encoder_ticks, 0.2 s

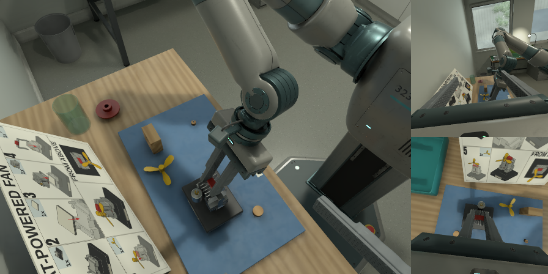R joints -42 142 51 138 -93 65 104, 500 -212 132, 38 -8 -92, -19 -98 0, 27. L joints 66 12 -17 100 -76 81 -19, 570 -32 396, -11 -99 -13, -99 11 1, 128. Torso joints 601. Camera 675 -38 724, -35 -39 -85, -75 67 0
1567,3659,2625,3619,990,2785,3227,27,2801,2188,1858,3183,1178,2967,1837,128,601

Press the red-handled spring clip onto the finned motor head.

1569,3656,2625,3615,1000,2783,3217,17,2802,2188,1858,3182,1178,2967,1837,128,600
